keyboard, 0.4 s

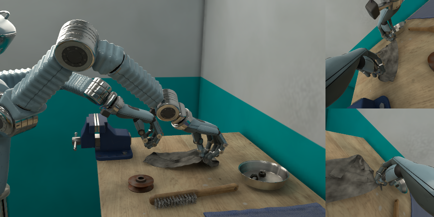R 145 433 1011, -1 100 0, 85 0 52, 0, tips 16 83 125, 24 91 128, 7 92 128, -11 90 122, -28 93 107. L -38 433 1087, 1 100 1, -97 1 -25, 0, tips 16 -86 124, 26 -90 127, 7 -91 127, -11 -90 123, -27 -93 106. Camera 500, 1 27 96, 100 -3 0

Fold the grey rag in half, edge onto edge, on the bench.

R> a6 r17 s12 L> a2 r16 s5 e5 l1 thumb -1 11 6 index 2 -10 2 middle 1 -7 2 ring 0 -3 0 little 0 -4 0
